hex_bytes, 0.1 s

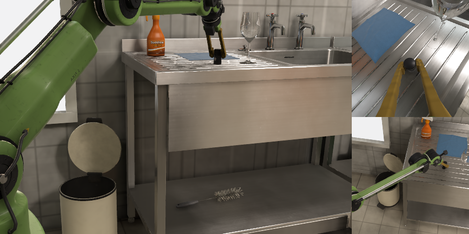R 171 194 1653, 23 79 57, 93 0 -37, 30. Camera 1132, 0 27 96, 100 -2 0

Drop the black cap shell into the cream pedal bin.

8167EA7A78067FB802BBF
